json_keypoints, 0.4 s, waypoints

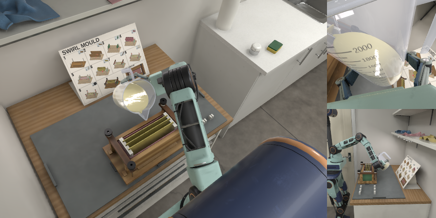R 602 -63 177, 32 89 -32, 71 0 70, 127. Base. Camera -1 267 1052, 42 -39 -82, -60 -80 8
{"arm": {"points": [563.2, -170.2, 215.2, 549.7, -63.0, 125.1, 653.8, -63.5, 228.5]}, "base": [0.0, 0.0, 0.000]}

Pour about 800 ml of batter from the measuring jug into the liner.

{"arm": {"points": [562.2, -167.4, 216.0, 556.9, -60.3, 128.6, 646.4, -59.1, 233.1]}, "base": [0.0, 0.6, 0.000]}
